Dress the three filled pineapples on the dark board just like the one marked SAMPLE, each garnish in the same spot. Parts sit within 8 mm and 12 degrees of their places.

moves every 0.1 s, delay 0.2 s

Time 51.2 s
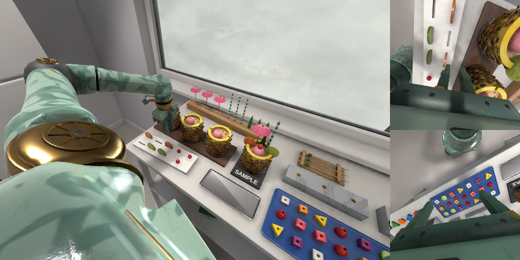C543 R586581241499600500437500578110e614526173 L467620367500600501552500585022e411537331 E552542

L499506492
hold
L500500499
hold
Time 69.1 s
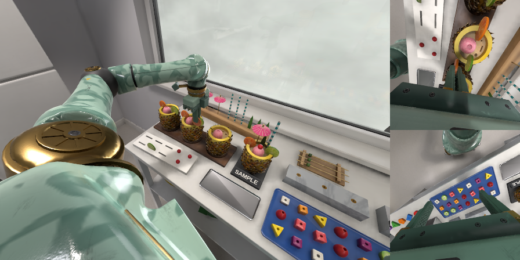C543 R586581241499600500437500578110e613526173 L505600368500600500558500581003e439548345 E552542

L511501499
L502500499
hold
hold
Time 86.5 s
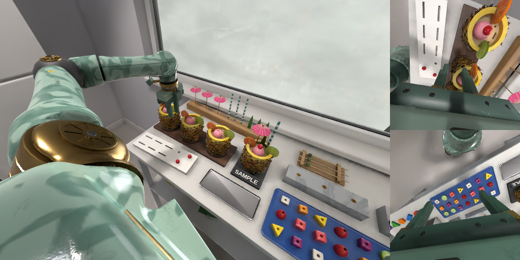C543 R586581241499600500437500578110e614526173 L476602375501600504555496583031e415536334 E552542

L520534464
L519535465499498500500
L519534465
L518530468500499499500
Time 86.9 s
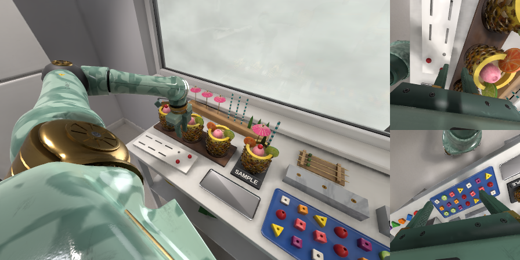C543 R586581241499600500437500578110e614526173 L485617359502600503553496585031e418541336 E552542

L513523476500499499500
L508514485e509506504
L504506493e505503502
L501501498e501502500
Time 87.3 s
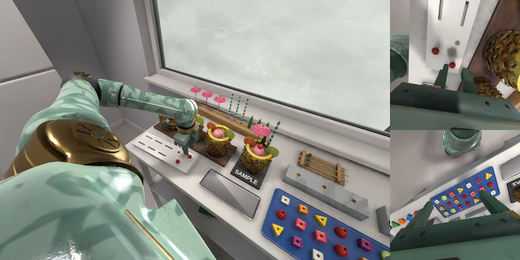C543 R586581241499600500437500578110e613526173 L491627349502600503551496586031e422547338 E552542

hold
hold
L499507500
L499514501
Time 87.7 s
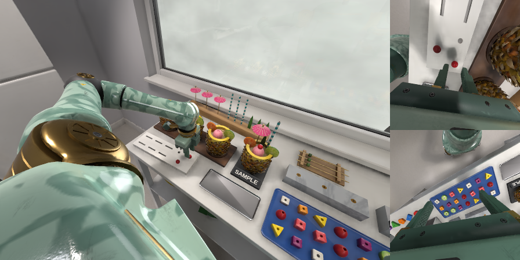C543 R586581241499600500437500578110e614526173 L492628348502600503551496586031e423548339 E552542

L500517500
L500516500
L499510500
hold
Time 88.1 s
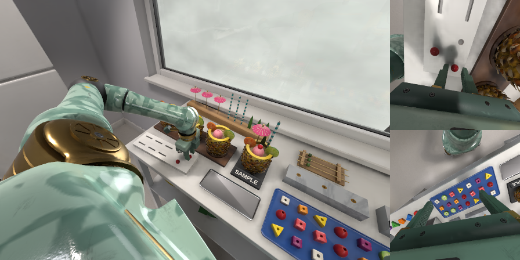C543 R586581241499600500437500578110e614526173 L491635348502600503551496586031e424551339 E552542

hold
L500499500500500500484
hold
hold
hold
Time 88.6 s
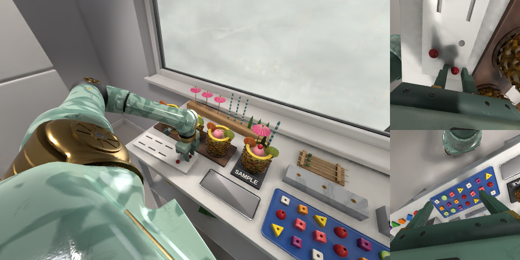C543 R586581241499600500437500578110e614526173 L491636348502600503551496586017e424552339 E552542

L500500499
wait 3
L500491500
L500481501
L499468503
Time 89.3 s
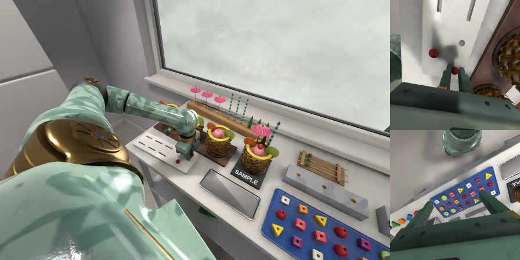C543 R586581241499600500437500578110e614526173 L491636348502600503551496586017e424552339 E552542

L499457508
L500452518
L500455527500501500500
L500461536500503501500
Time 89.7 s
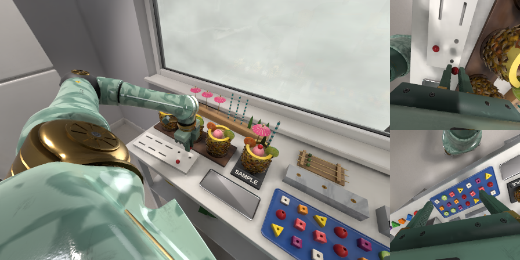C543 R586581241499600500437500578110e614526174 L491618352502600503551496586017e421545338 E552542

L500468543500504501500
L500475547500504500500
L500481545500504500500
L500487534
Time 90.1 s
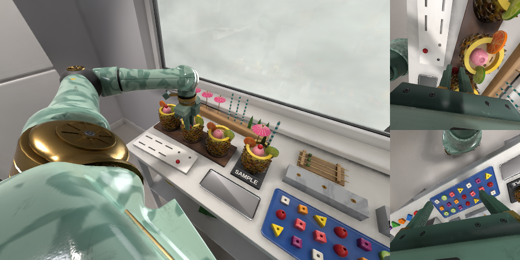C543 R586581241499600500437500578110e614526173 L491603370502600503556496583017e424544340 E552542

L500491522501501500500
L500495510
L499498503
hold
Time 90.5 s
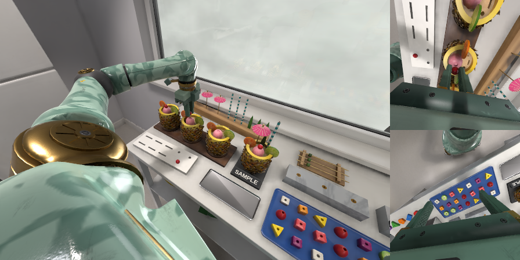C543 R586581241499600500437500578110e613526173 L491599381502600503558497581017e428546342 E552542

hold
L500506500
L500512500
L499514500e500500500
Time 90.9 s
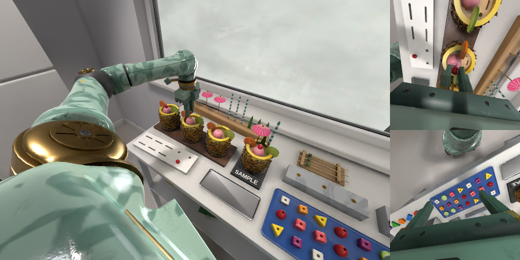C543 R586581241499600500437500578110e614526173 L491600381502600503558496582017e428547342 E552542

L500512499500501500510e500499500
L500507499
hold
hold
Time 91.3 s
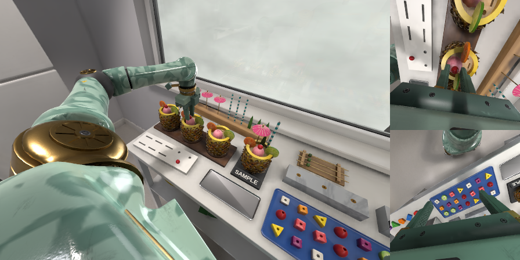C543 R586581241499600500437500578110e614526173 L491606381502600503558496581027e428547342 E552542

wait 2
L500491500
L499481499500500500504
L498472495
L496470488500499500500
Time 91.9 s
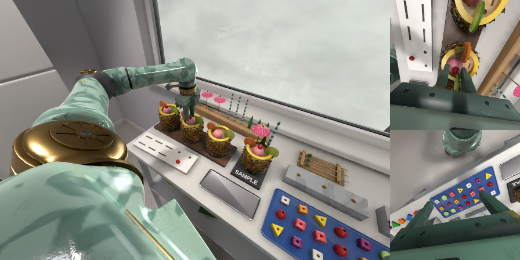C543 R586581241499600500437500578110e614526173 L491603381502600503558496581028e428546341 E552542

L492492475
L488520463499498501500
L486535459498497501500
L487539460498497501500
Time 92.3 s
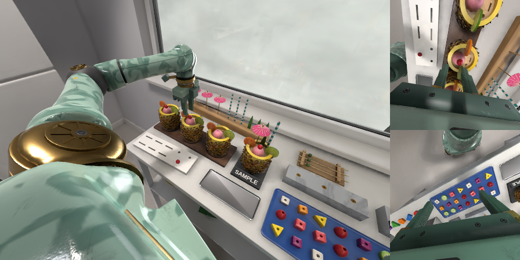C543 R586581241499600500437500578110e614526174 L489597373502600504557496582031e422542339 E552542

L488540461
L488539461499498500500
L487538461499497500500
L488535464498497500500
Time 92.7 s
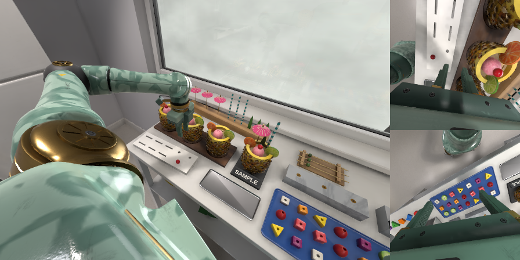C543 R586581241499600500437500578110e614526173 L483614356500600502554498584031e416539335 E552542

L491526473
L495517482
L498508491
L499502497500500501500
